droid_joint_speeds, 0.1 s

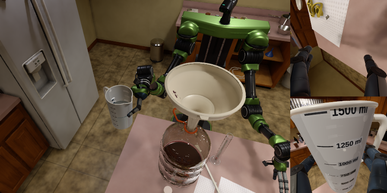R joints 16 58 94 29 -72 82, 826 -411 1462, 87 -47 -14, -48 -88 0, 97, tips 0 -57 145, 12 58 147, -12 56 147. L joints 18 41 72 -13 -109 -19, 750 461 1008, 63 22 -74, -77 10 -63, 126, tips 0 75 145, 12 -74 147, -12 -74 147. Torso joints 638. Camera 1332 -153 2114, -66 -19 -72, -29 96 0

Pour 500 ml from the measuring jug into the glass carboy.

[0.05, 0.57, -0.40, 0.34, -0.27, -0.10, 0.34, 0.000, 0.000, 0.000, 0.000, 0.000, 0.000, 0.000, 0.000, 0.000, 0.00, 0.00, 0.00, 0.00, 0.00, 0.00, 0.00, 0.000, 0.000, 0.000, 0.000, 0.000, 0.000, 0.000, 0.000, 0.000, 0.000]
